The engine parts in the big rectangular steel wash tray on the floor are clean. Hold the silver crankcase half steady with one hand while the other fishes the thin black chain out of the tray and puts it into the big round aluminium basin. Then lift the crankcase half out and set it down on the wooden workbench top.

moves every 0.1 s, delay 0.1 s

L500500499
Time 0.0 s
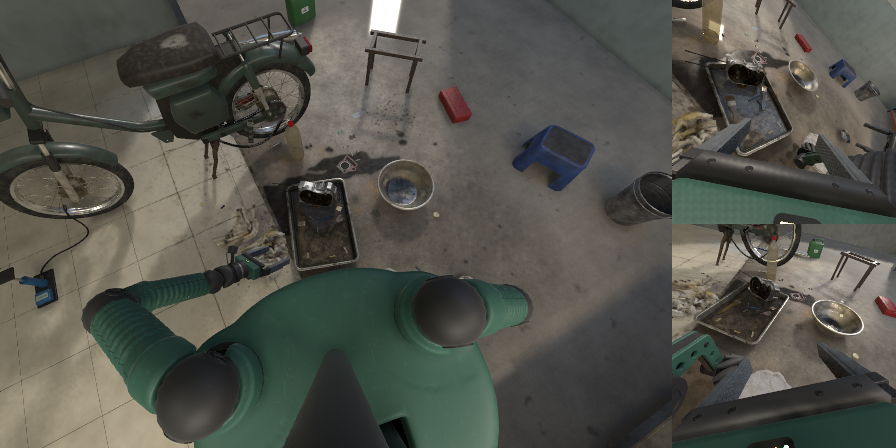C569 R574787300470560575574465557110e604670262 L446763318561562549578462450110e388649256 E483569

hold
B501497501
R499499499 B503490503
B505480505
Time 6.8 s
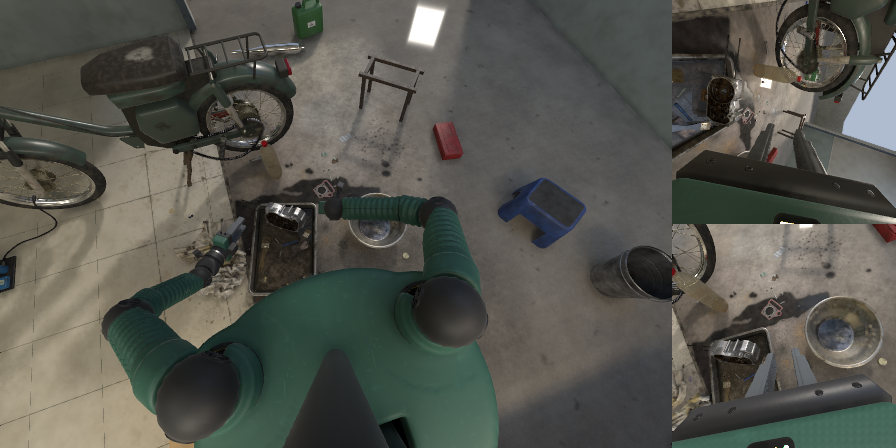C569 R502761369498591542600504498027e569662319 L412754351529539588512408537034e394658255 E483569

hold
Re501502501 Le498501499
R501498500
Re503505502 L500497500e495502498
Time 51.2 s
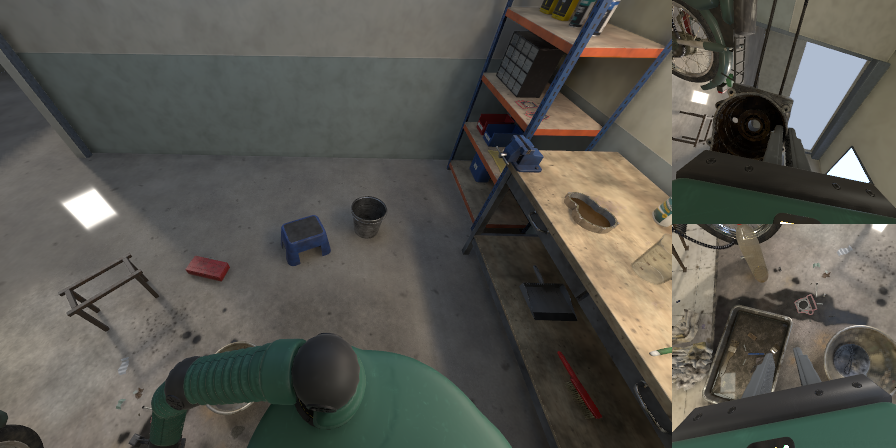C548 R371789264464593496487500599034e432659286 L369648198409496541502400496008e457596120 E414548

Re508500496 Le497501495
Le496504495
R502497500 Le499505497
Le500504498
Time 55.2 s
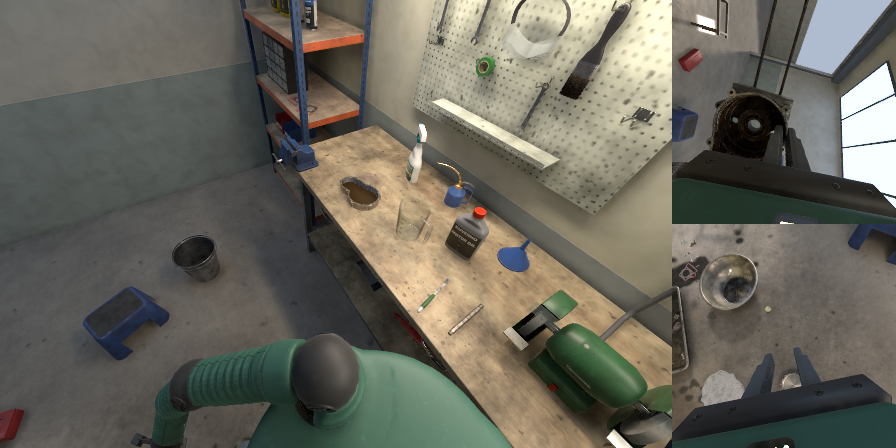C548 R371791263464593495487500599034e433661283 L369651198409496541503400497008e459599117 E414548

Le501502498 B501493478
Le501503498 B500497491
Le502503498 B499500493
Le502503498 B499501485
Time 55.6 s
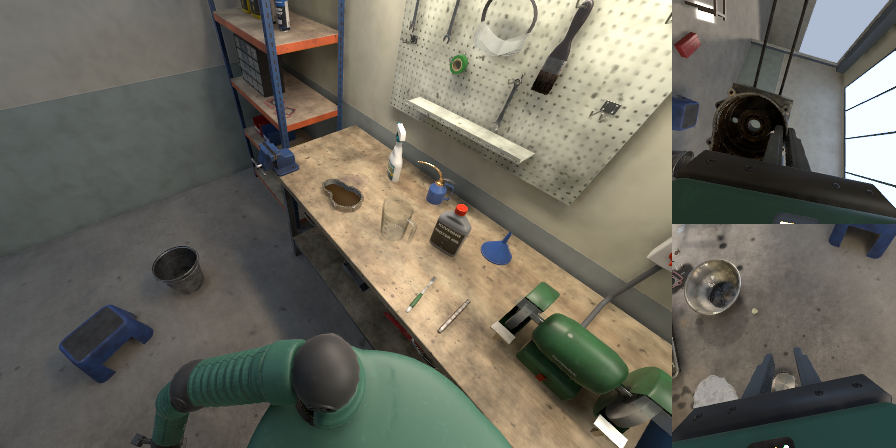C548 R371792263464593495487500599034e434661284 L369651197409496541503400497008e457599118 E414548

Le501503498 B498501475
Le501503498 B497500465
L502495503503500501500e500504497 B497500456
Le501503498 B496500448
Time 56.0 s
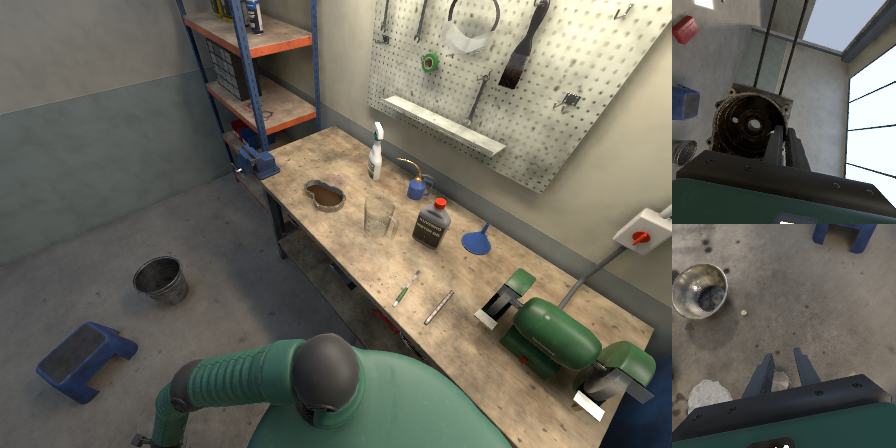C548 R371791264464593496487500599034e433661285 L369651198409496541503400497008e458599119 E414548

Le501503498 B495501441
Le501503498 B495502435
Le501503498 B495502429
L502495501e500503498 B494501426
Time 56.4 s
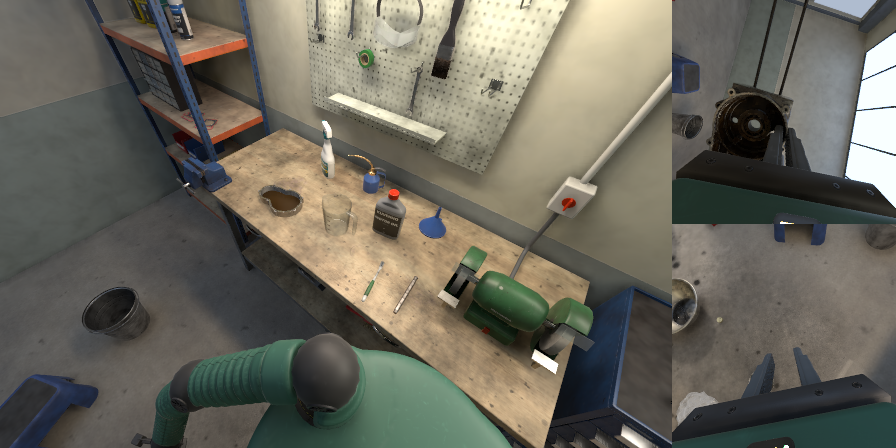C548 R371792264464593495487500599034e432661283 L369651198409496541503400496008e459599118 E414548

Le501503498 B494501424
Le501503498 B494502423
Le502503498 B494502423
Le502503498 B494501424
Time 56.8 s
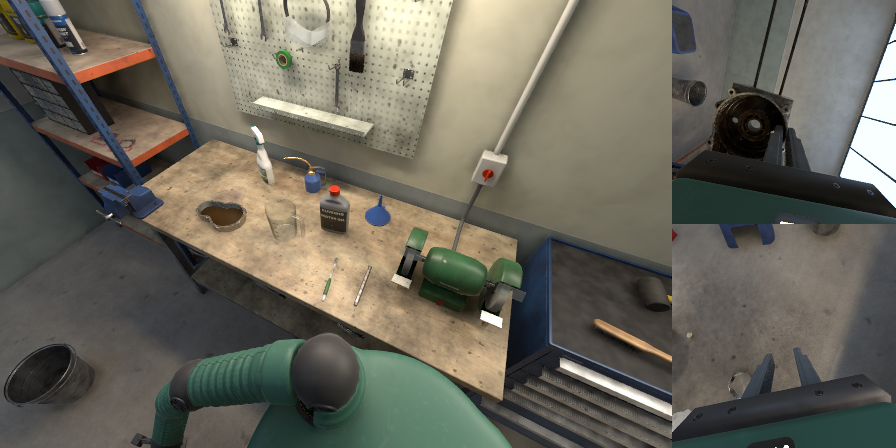C548 R371791264464593495487500599034e432661283 L369651198409496541503400496008e459599118 E414548

Le502503498 B495501427
Le501503498 B495501431
Le501503498 B495501437
L502495501502500502500e500503497 B495501443
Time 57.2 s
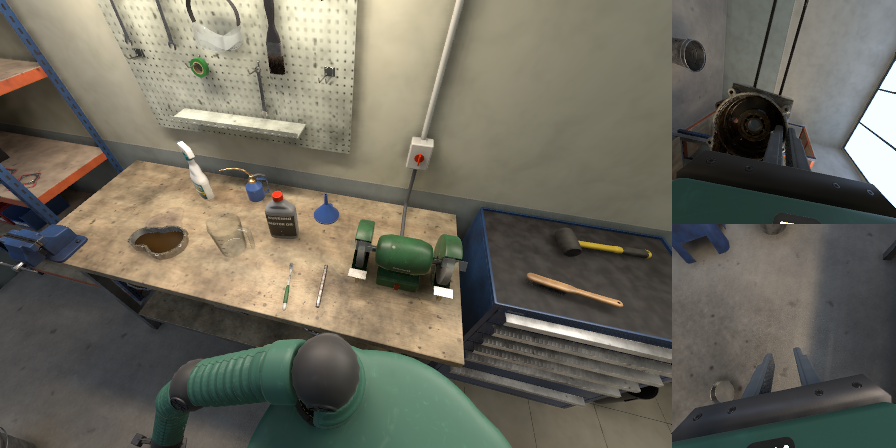C548 R371791264464593495487500599034e432661283 L369651198409496541503400496008e459599118 E414548

Le502503498 B496501450
Le502502498 B497501459
Le502502498 B498501468
Le502502498 B498500477
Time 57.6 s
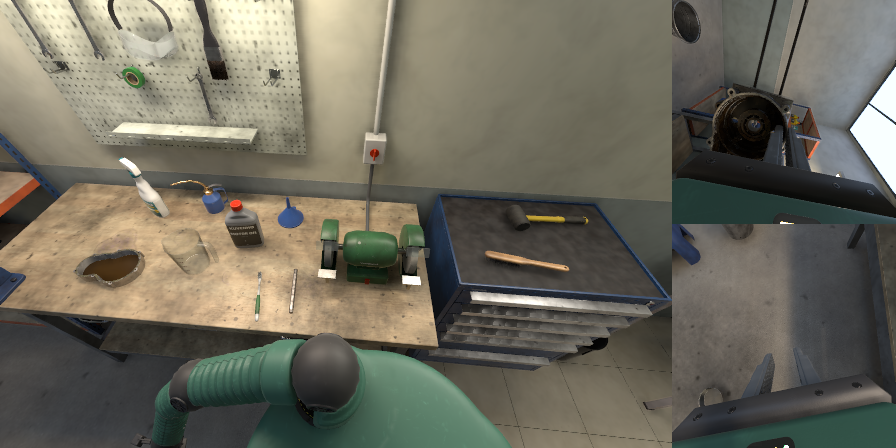C548 R371791264464593495487500599034e433661284 L369651198409496541503400497008e457599119 E414548

Le502502498 B499500487
Le502502498
Le502502498
Le502503498
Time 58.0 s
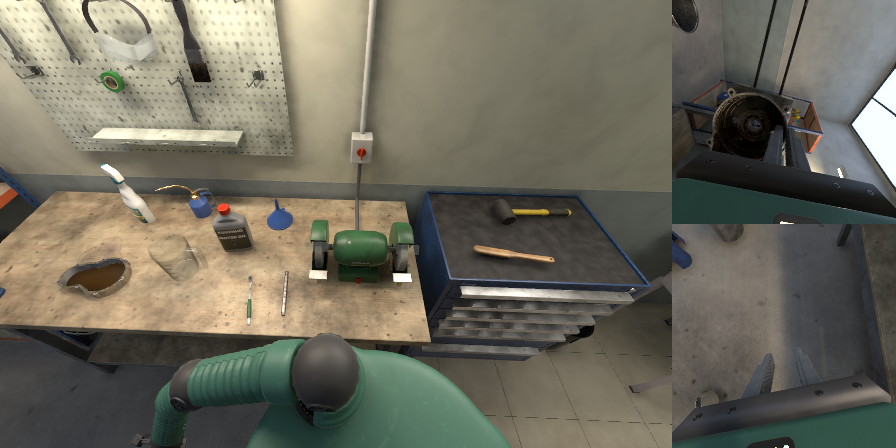C548 R371791264464593495487500599034e433661285 L369651198409496541503400497008e456599120 E414548

L502495501503500500500e501503497
Le501503497
hold
hold
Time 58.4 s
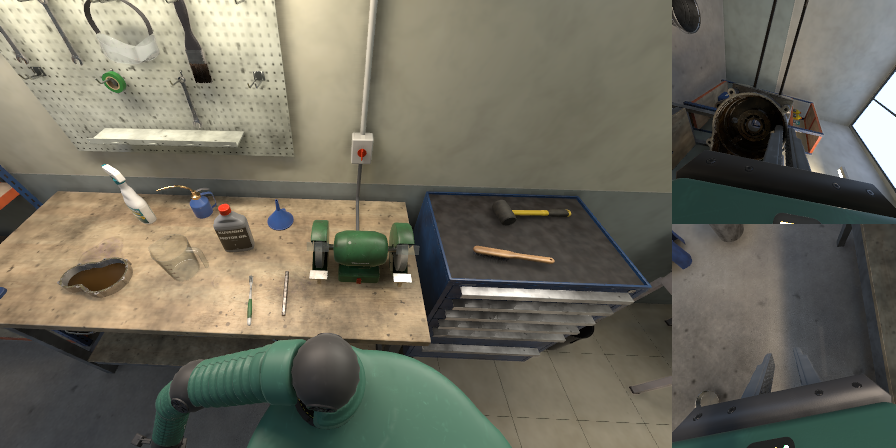C548 R371792264464593495487500599034e434661285 L369651198409497541502400497008e457599120 E414548

hold
L502496501 E504500
E520501
E545504
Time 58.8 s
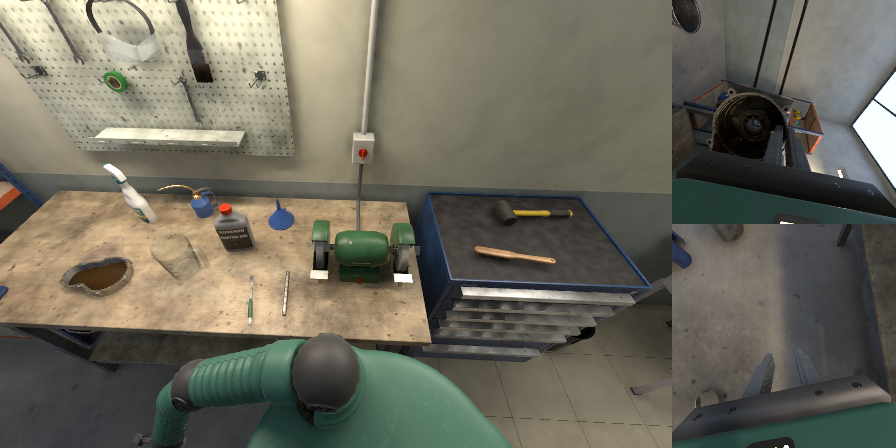C548 R371792265464593496488500599034e434661286 L369652199409497542502400497008e455599120 E415548

E576507
E604509
E629511
E646513
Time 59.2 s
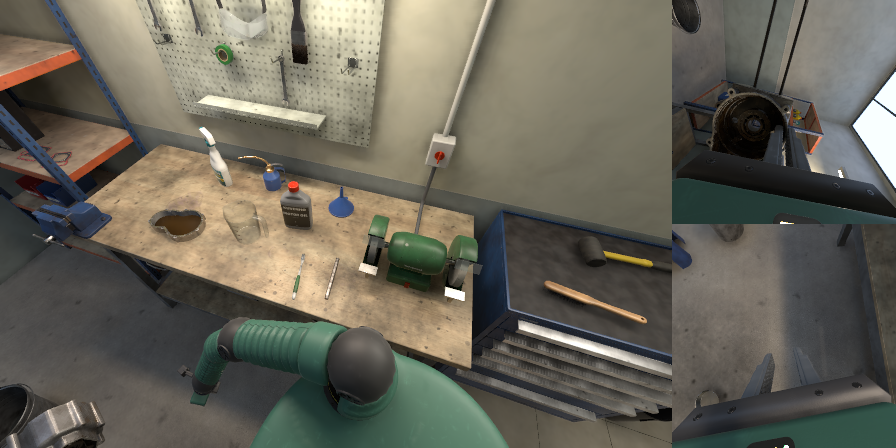C550 R391791309465593508522500598034e457661307 L366651247429497570501400496008e420599143 E434550

E655514
E656514
E649513
E634512
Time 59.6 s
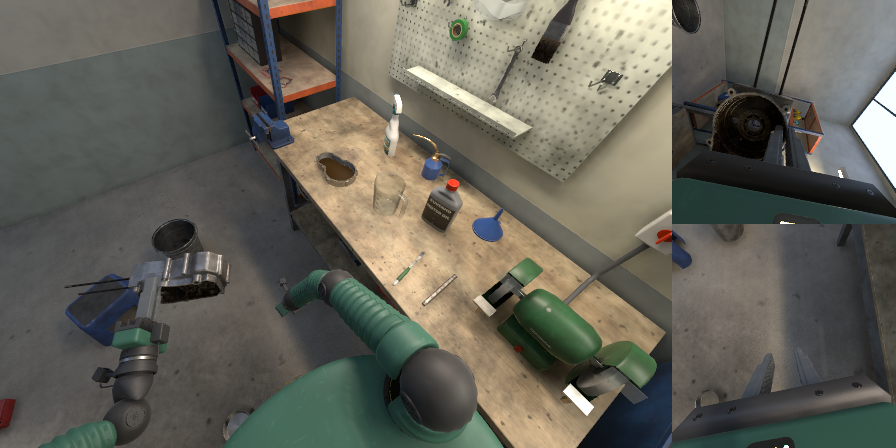C553 R464790364478593529578500562034e514660321 L406650332489497599498400496008e383598216 E473553

E612510
E584508
E551505
hold
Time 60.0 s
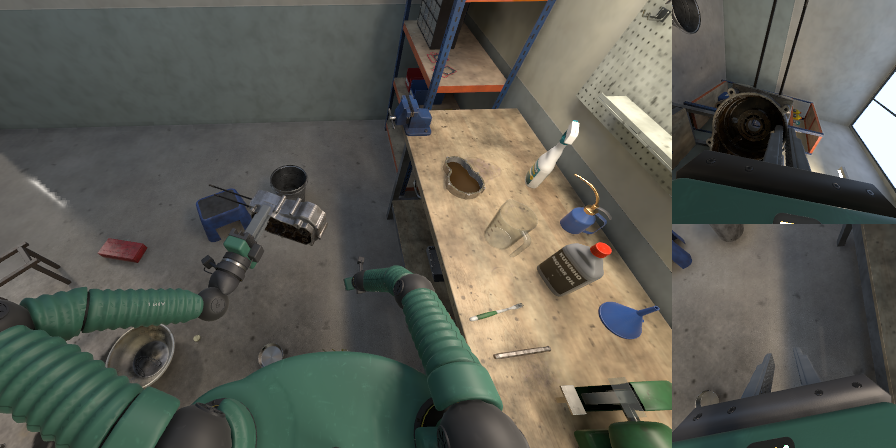C556 R529789368493593536598500519034e553659307 L463649366536497593497400498008e389597275 E501556

hold
hold
hold
hold
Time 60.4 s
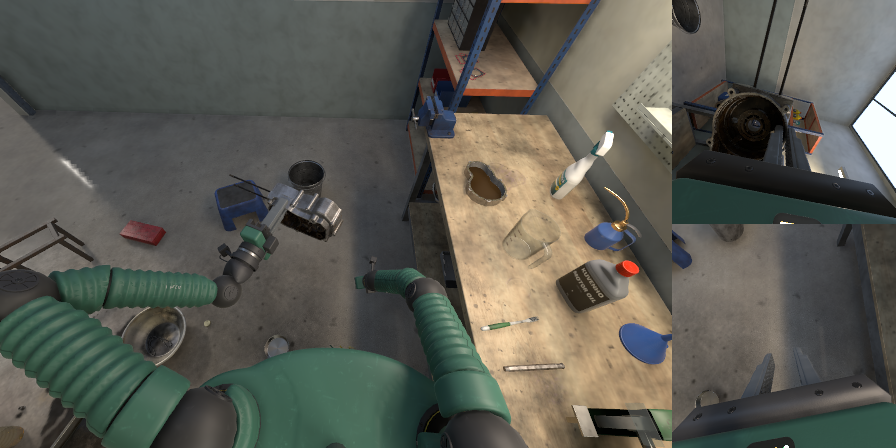C556 R536789366495593536599500513034e557659304 L470649368541497591497400498008e391597281 E504556

hold
hold
B500502495
B500506484
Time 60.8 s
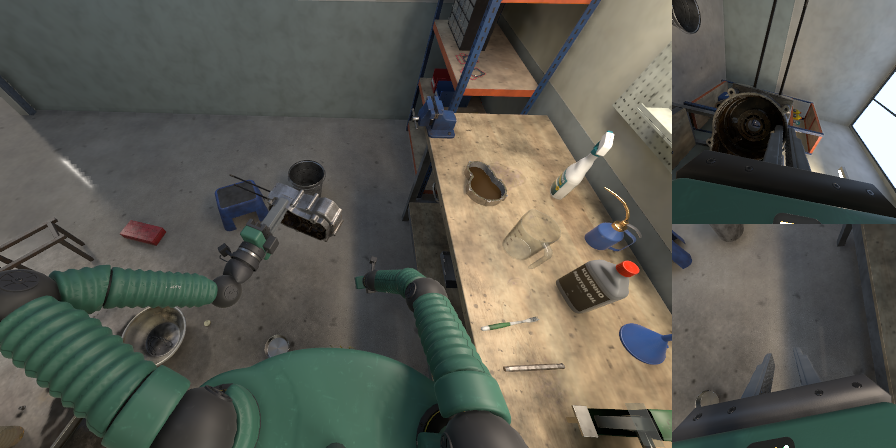C556 R536789366495593536599500513034e557659304 L470649368541497591497400498008e391597281 E504556

B500512472
B500517461
B500521450
B500524441
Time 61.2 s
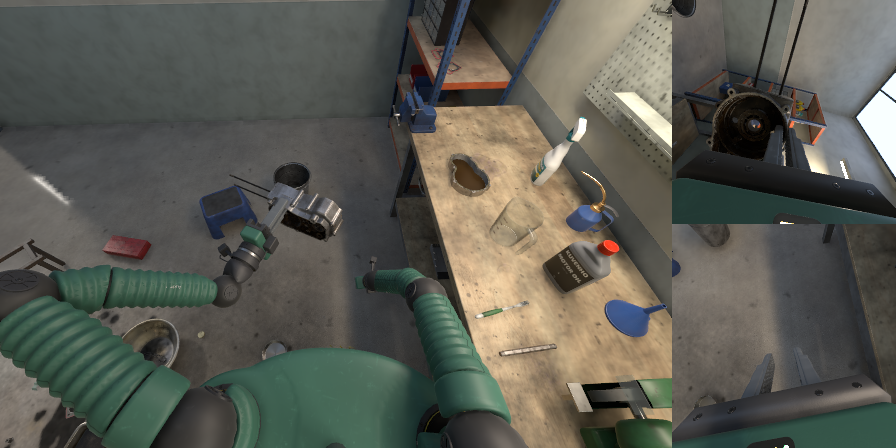C556 R535789367495593536599500513034e556659305 L469649368541497591497400498008e390597279 E504556

B500526434
B500528429
B500529427
B500530427
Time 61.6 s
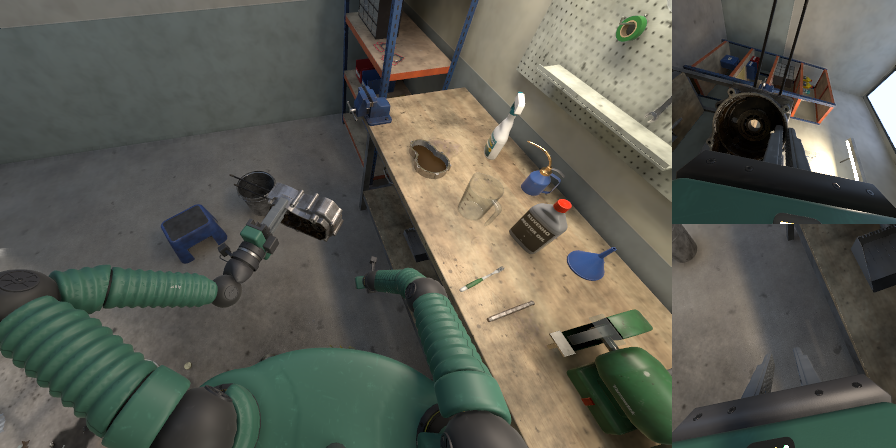C556 R535789366495593536599500513034e556659305 L470649368541497591497400498008e391597278 E504556

B501529430
B501527434
B500524441
B500520449
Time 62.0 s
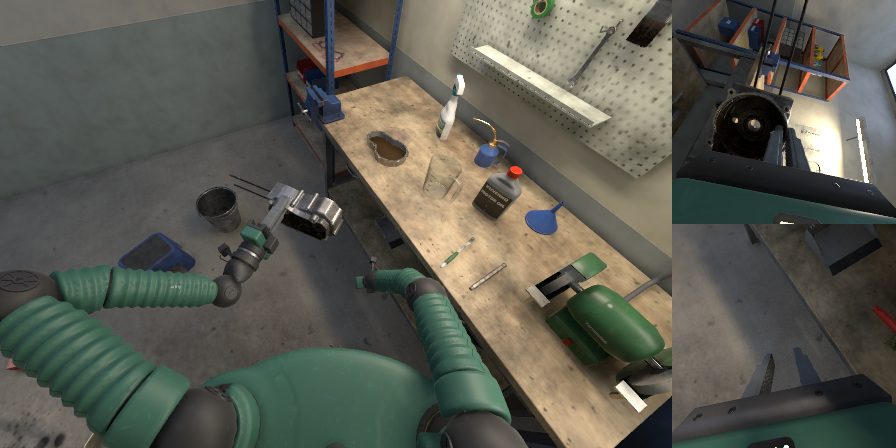C556 R536789366495593536599500513034e557659305 L470649368541497591496400498008e392597278 E504556

L503494497502500498500 B500516459
B500511471
B500506484
B499503492
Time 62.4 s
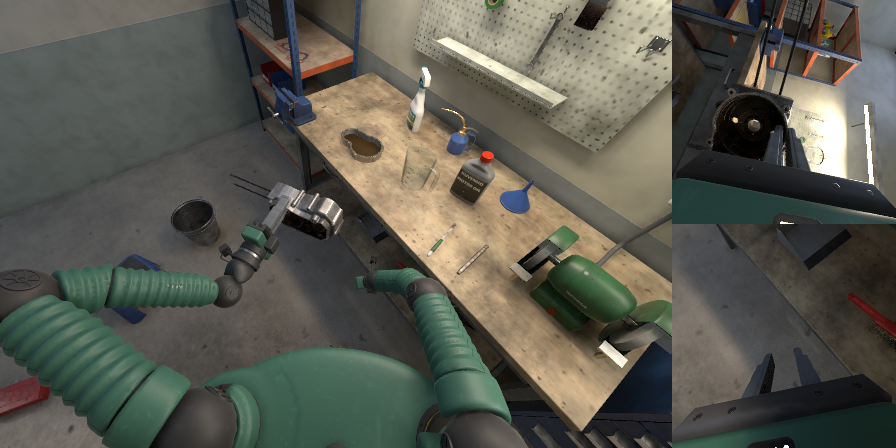C556 R537789366495593536599500513034e558659304 L471649368541496591497400497008e392597281 E504556

L501494498500500497500 B495504488
L501494497 B490507475
B485512460
B481516448
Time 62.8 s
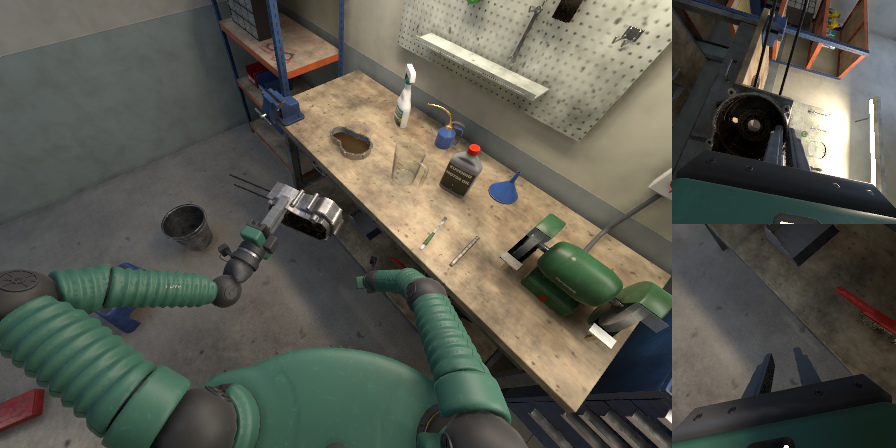C556 R535789366495593536599500513034e556659305 L470649368541497591497400498008e391597279 E504556

B478518439
B476520433
B475520432
B476519434
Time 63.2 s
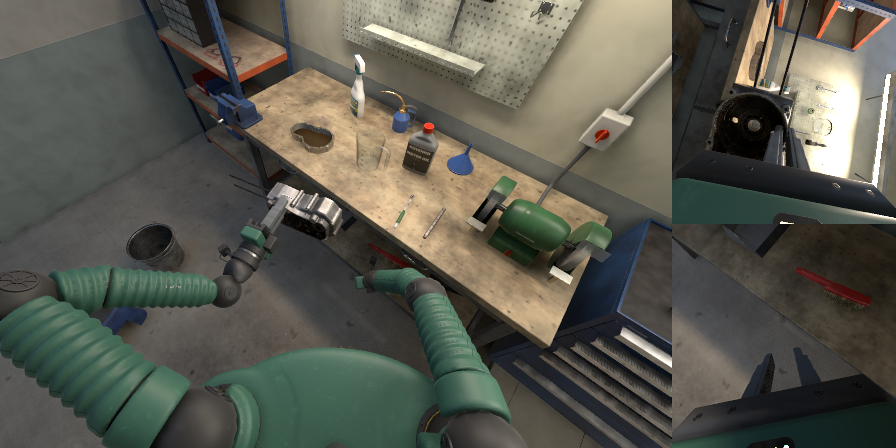C556 R535789366495593536599500513034e556659307 L469649368541497591497400498008e390597279 E504556

B479517440
B482515450
L501496499502500498500 B486511463
L501495499 B492507477
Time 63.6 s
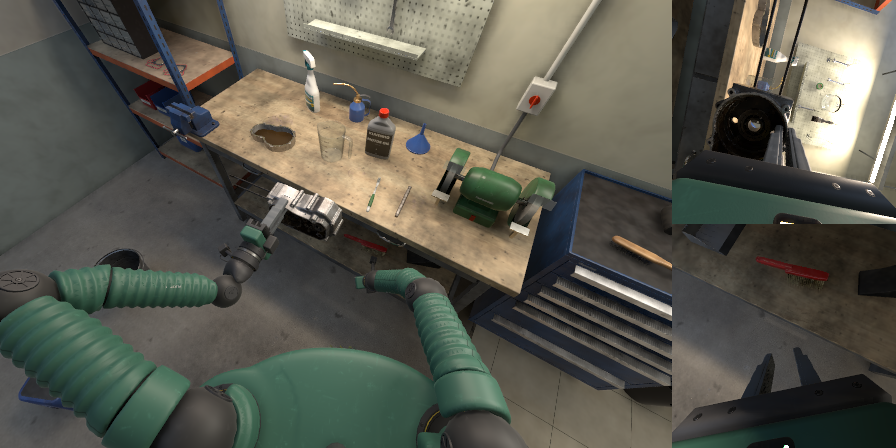C556 R536789367495593536599500514034e557659306 L470649368541497591496400498008e391597280 E504556

B497502489
B497496488
B492490476
B487485460
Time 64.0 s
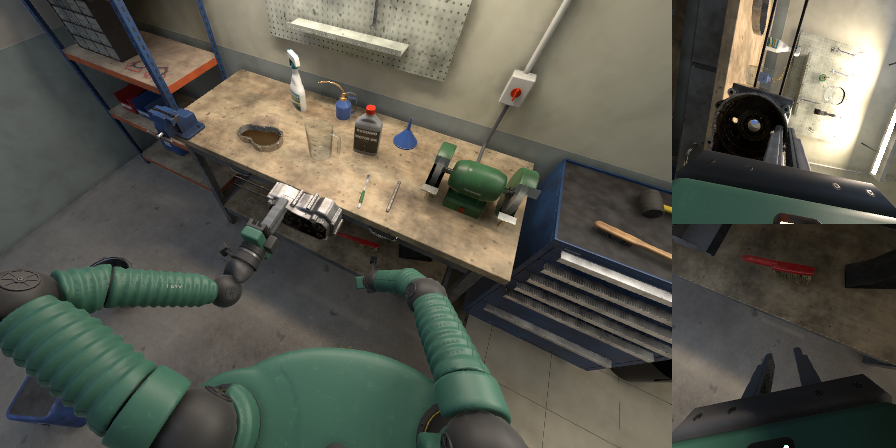C556 R538789366496593536599499513034e558659304 L471650368541496591497400497008e392597280 E504556

B483480447
B480478439
B478477436
B479478437
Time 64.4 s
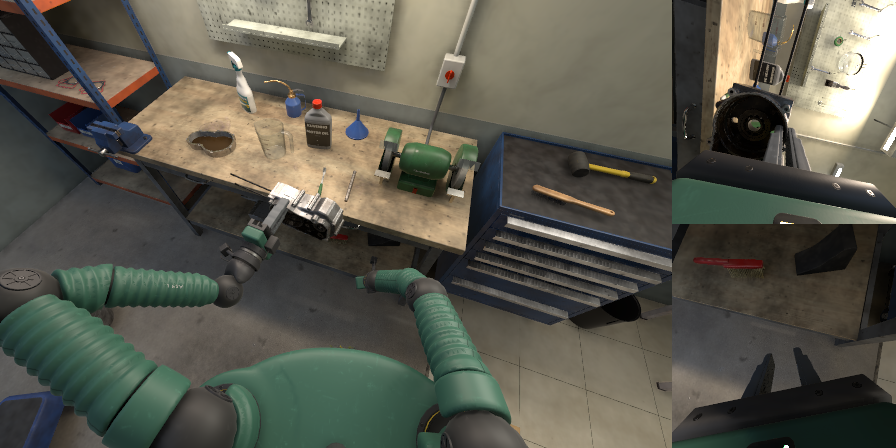C556 R536789366495593536599500513034e554659306 L471649368541496591497400497008e389597279 E504556

B482480444
B486485455
B490490469
B496495485
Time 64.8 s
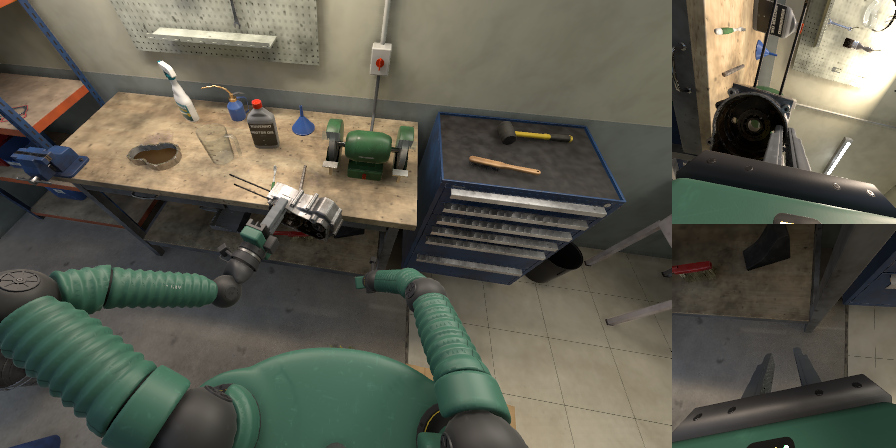C556 R534789367495593536599500514034e554659306 L469649368541496591497400497008e388597281 E504556

hold
hold
hold
hold
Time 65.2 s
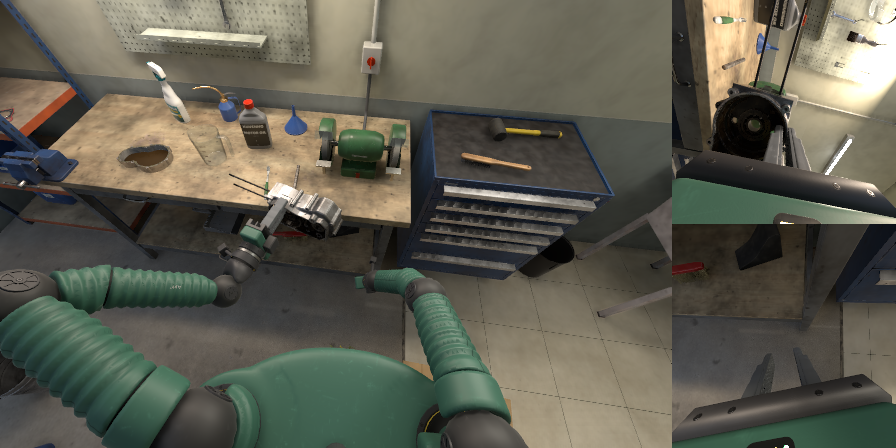C556 R536789366495593536599500514034e557659303 L469649368541496591497400497008e391597281 E504556

hold
L502495498500500497500
hold
hold
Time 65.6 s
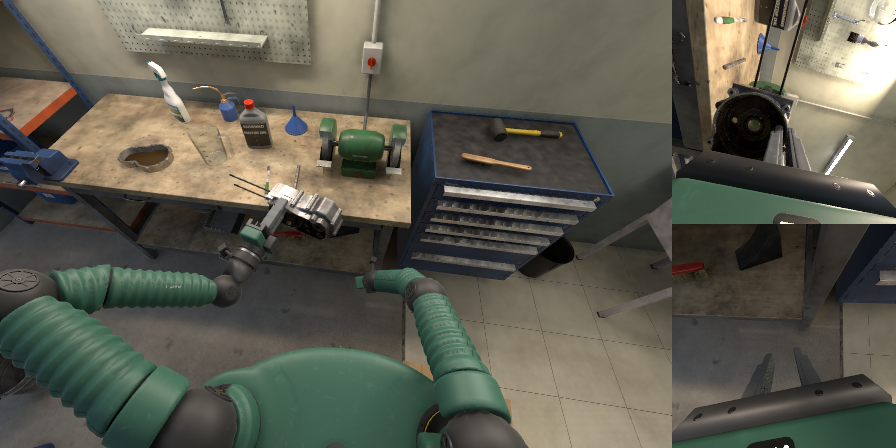C556 R536789366495593536599500513034e557659304 L470649368541497591497400498008e391597281 E504556

L505495500501499497500
L509496502501498497500
L517495506500496497500
L524495510500493497500
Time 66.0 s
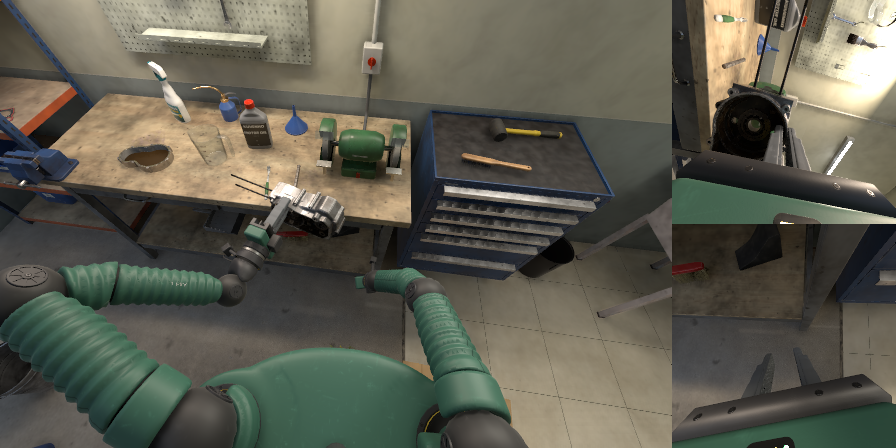C556 R536789366495593536599500513034e557659304 L472649370538497592497400498008e392598283 E504556

L532495514500492496500
L535497517499491496500
L535498520499492497500
L531500523500493497500
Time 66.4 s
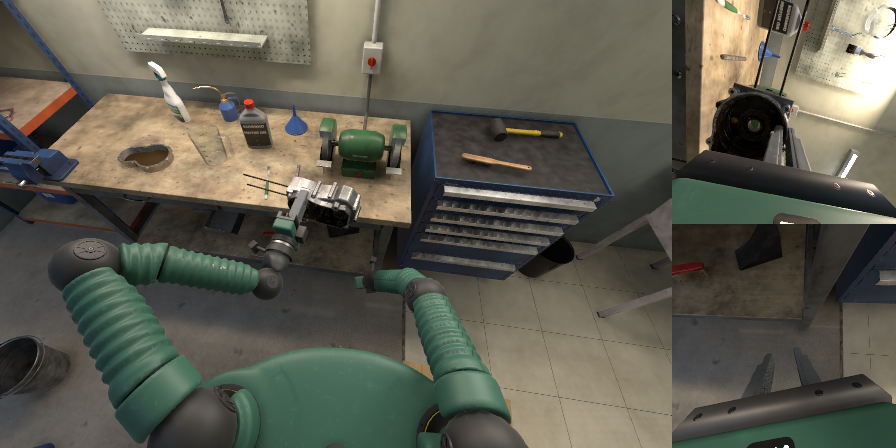C556 R536789366495593536599500513034e557659304 L484650377524499597496400500008e403605298 E504556

L525502525500496496500
L519504527500498497500
L513506529501499497500
L509507530
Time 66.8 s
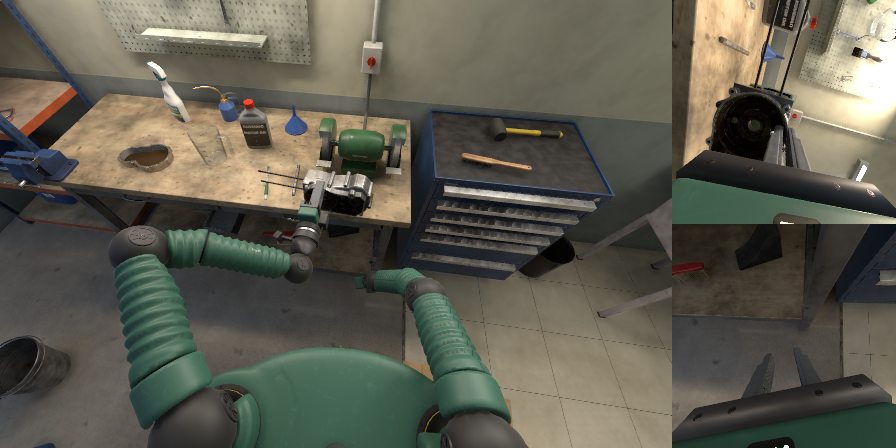C556 R535789366495593536599500513034e557659304 L494654389517500599495400501008e415612310 E504556

L506508530501500498500
L505508529
L504507523
L503507517
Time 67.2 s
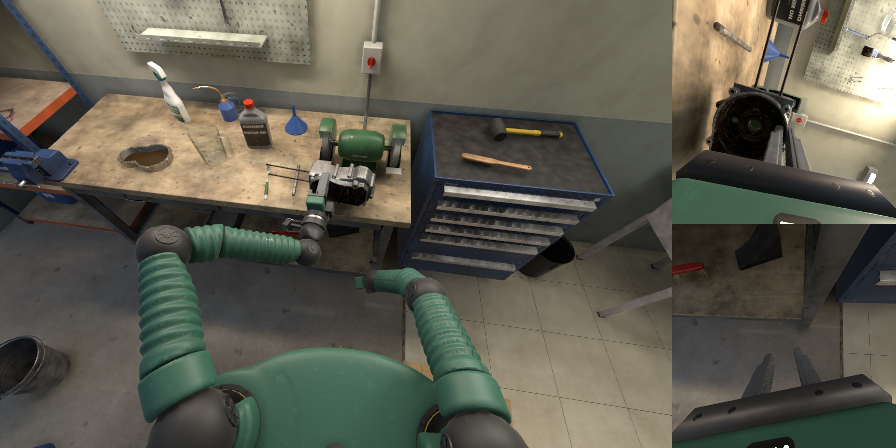C556 R535789366495593536599500513034e557659304 L497660403516500599495400501008e422618313 E504556

L502507510
L500508504
L501506500
L500503499
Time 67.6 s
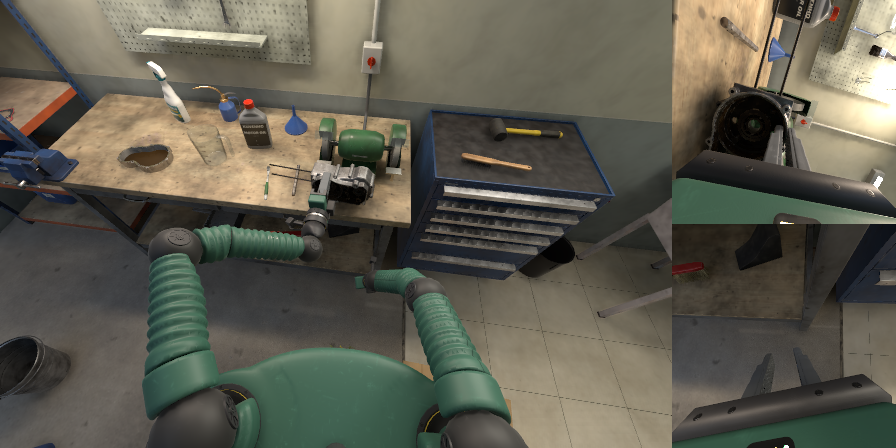C556 R535789366495593536599500513034e557659303 L497666407517500599495400501008e425622315 E504556

L500500498
L500501498
hold
hold
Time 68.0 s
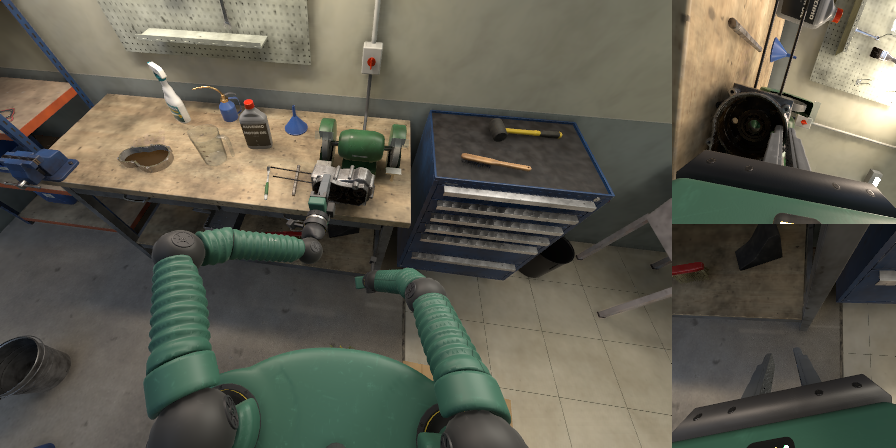C556 R536789367495593536599500513034e557659304 L497667408517499599493400500008e425625315 E504556

hold
L501497499501500497500
hold
hold
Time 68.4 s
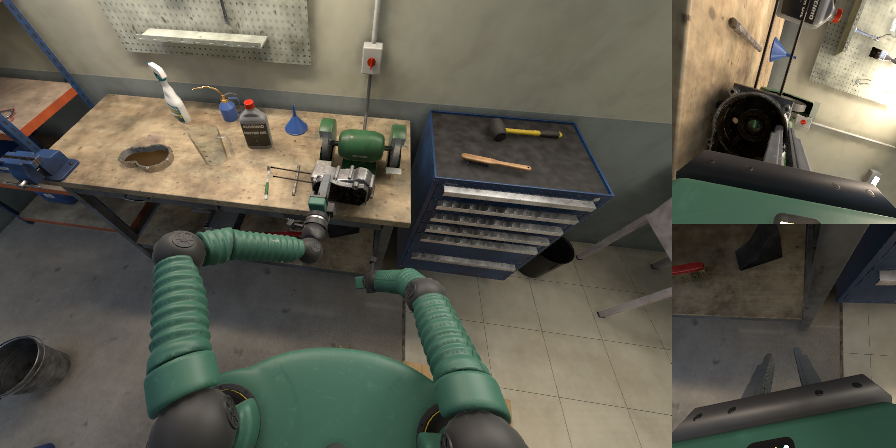C556 R536789367495593536599500513034e557659304 L497667408517499599493400500008e425625316 E504556

hold
L500499499500500501516
L500500499500500502500
L501501499500500502500
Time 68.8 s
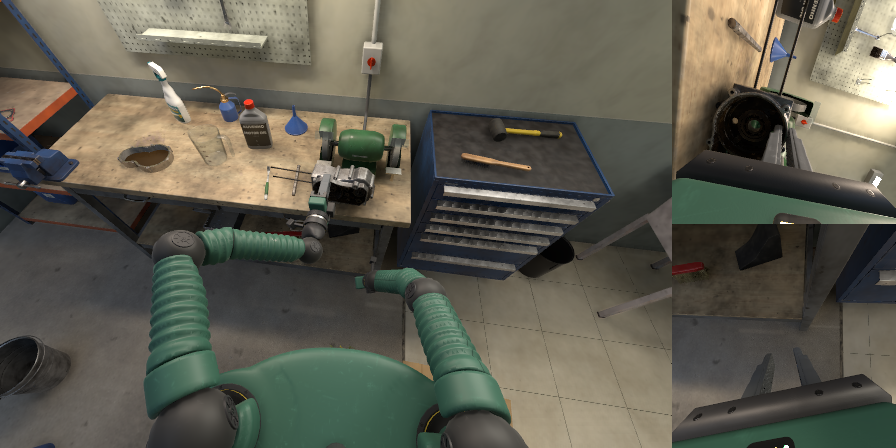C556 R536789367495593536599500513034e557659304 L497667408517500599494400500018e425625316 E504556

hold
L500499499
hold
L500498497
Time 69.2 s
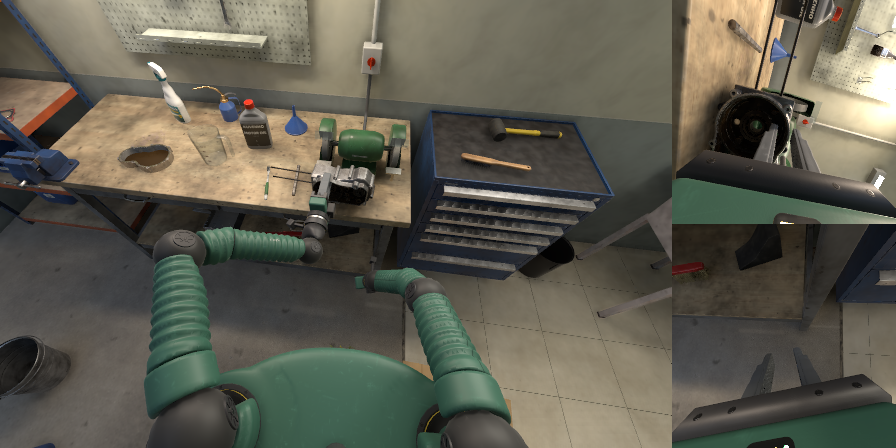C556 R535789367495593536599500513034e557659304 L497668408517500599496400500024e426625316 E504556

L499498493
L498498488
L497498482
L496497477
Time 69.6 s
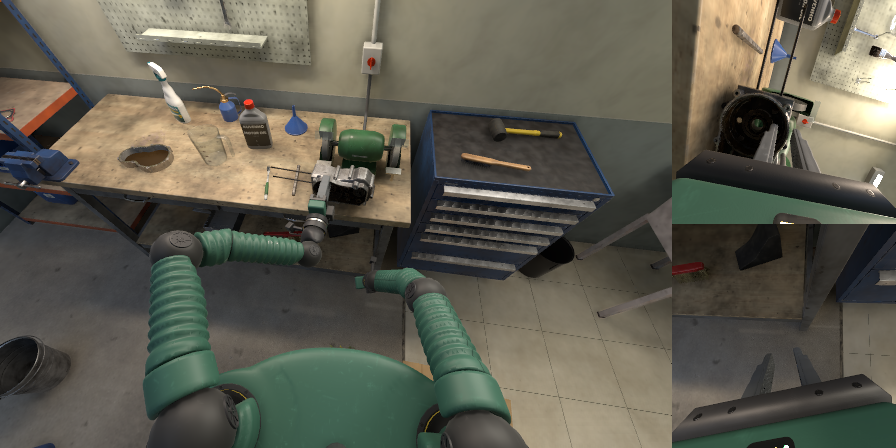C556 R535789367495593536599500513034e557659304 L497668404517500599495400501024e424625315 E504556

L495496476
L492494475500500500540
L487489473500500500540
L482485470501500500540
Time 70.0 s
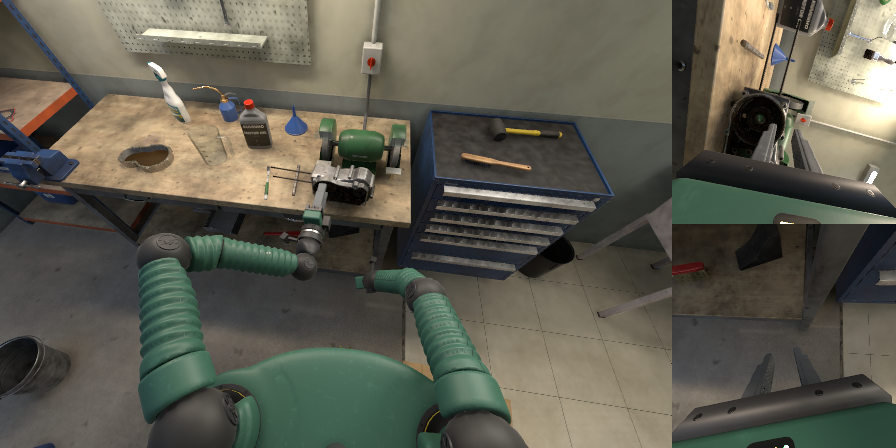C556 R535789367495593536599500513034e557659304 L494666394517500599495400501035e419623313 E504556

L478482466501500500528
L477481466
L480483470
L485486477e486487488
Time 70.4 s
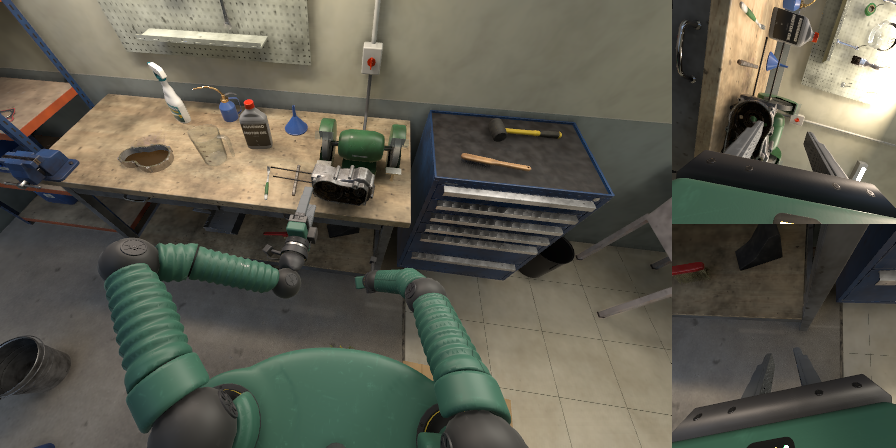C556 R536789367495593536599500513034e557659304 L484660380517500599495400501070e409617307 E504556

L490490485e491489492
L495494491
L498497496
hold
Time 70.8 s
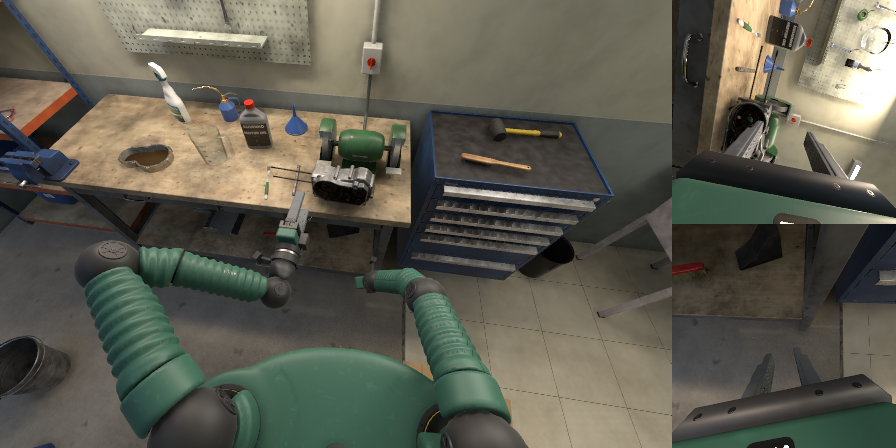C556 R536789367495593536599500513034e557659304 L480656375517500599495400501070e405613303 E504556

hold
L501498499
hold
hold
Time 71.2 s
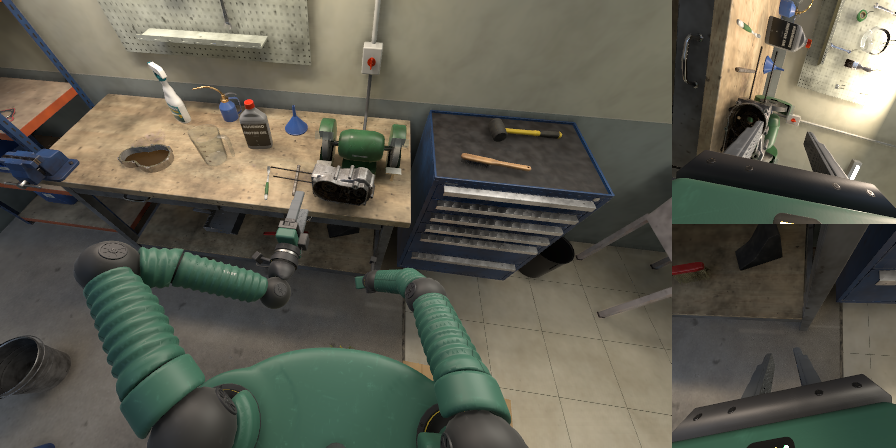C556 R536789367495593536599500513034e557659304 L480657375517500599495400500070e404613303 E504556

hold
L501499499
hold
hold
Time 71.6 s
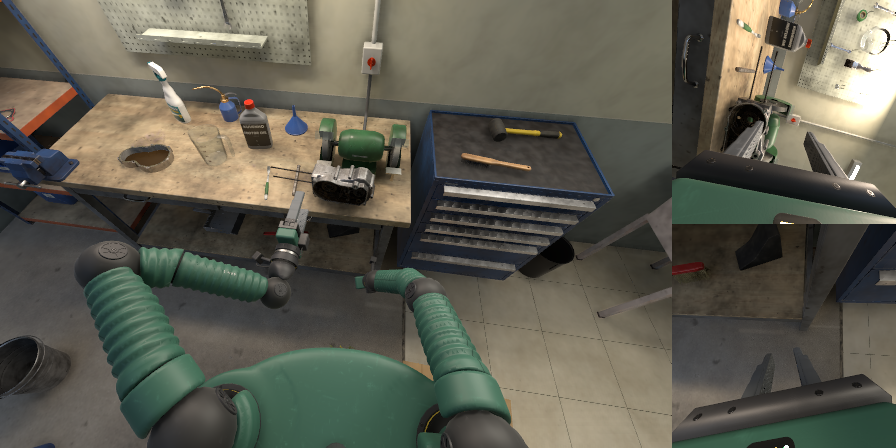C556 R536789367495593536599500513034e557659304 L480657375517500599495400500070e405613303 E504556

hold
hold
hold
hold
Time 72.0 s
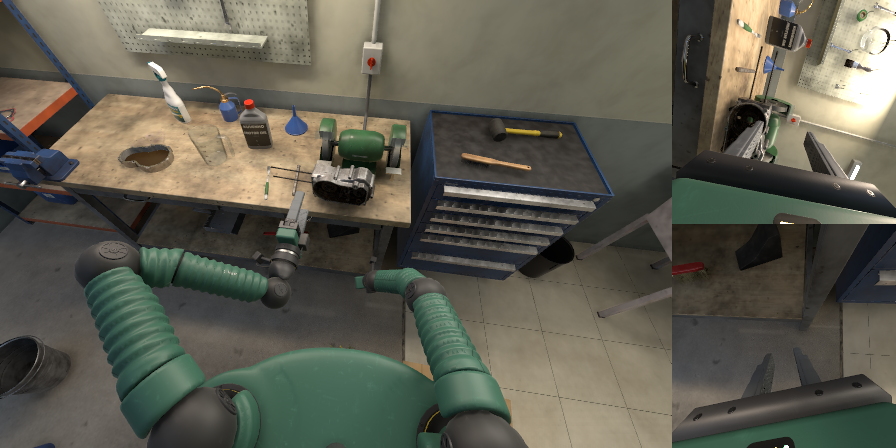C556 R536789367495593536599500513034e557659304 L480657375517500599495400500070e405613303 E504556

hold
hold
hold
hold
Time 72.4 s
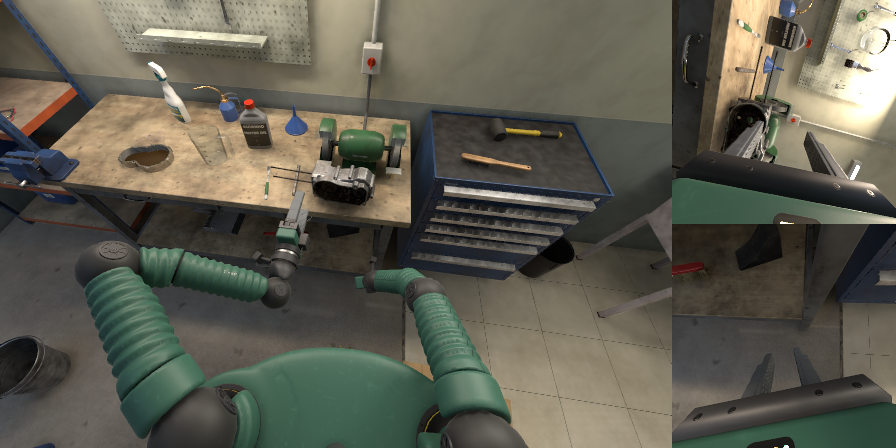C556 R536789367495593536599500513034e557659304 L480657375517500599495400500070e405613303 E504556

hold
hold
hold
hold
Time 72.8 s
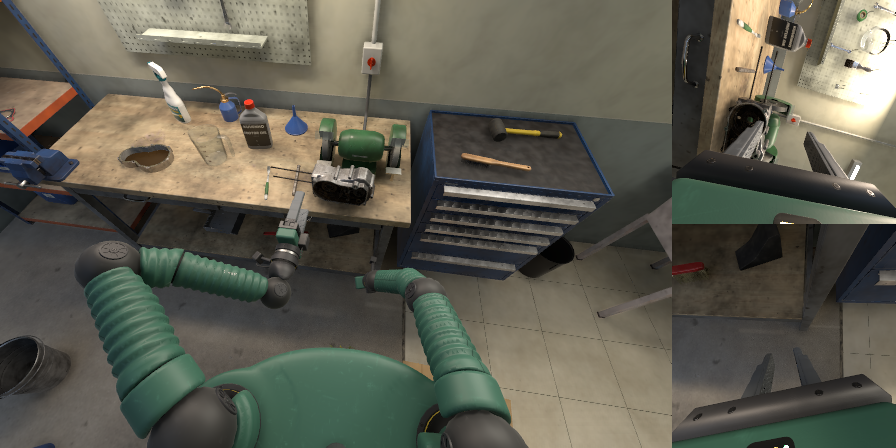C556 R536789367495593536599500513034e557659304 L480657375517500599495400500070e405613303 E504556

hold
hold
hold
hold
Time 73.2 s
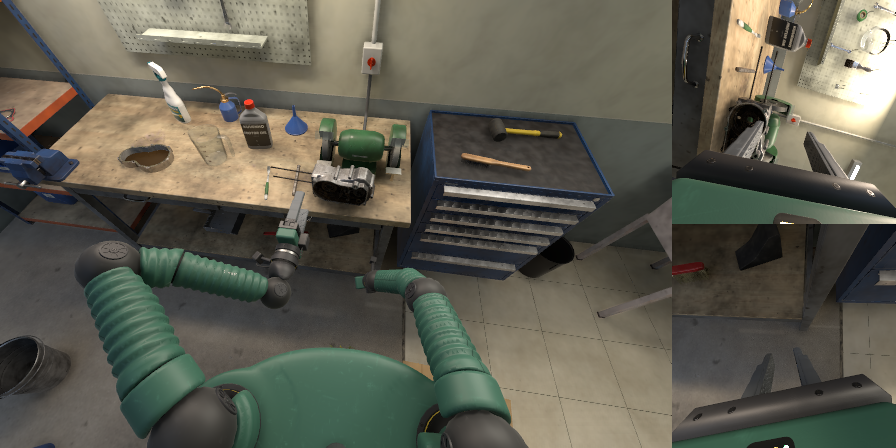C556 R536789367495593536599500513034e557659304 L480657375517500599495400500070e405613303 E504556

done
